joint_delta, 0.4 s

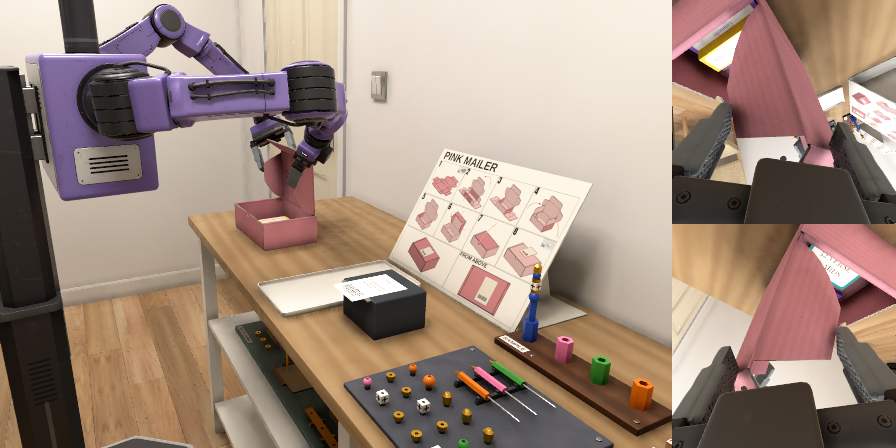R joints 96 32 75 91 -45 -50 112, 539 25 196, 5 66 -75, -81 -41 -42, 94. L joints 129 19 4 82 48 -74 39, 556 203 196, -7 -66 -75, 72 -55 42, 94. Torso joints 787. Base. Camera -115 -1160 474, 51 80 -30, 84 -54 0

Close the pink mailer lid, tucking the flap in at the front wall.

R543437479464492438577500 L537437485530472548518500 B500500500
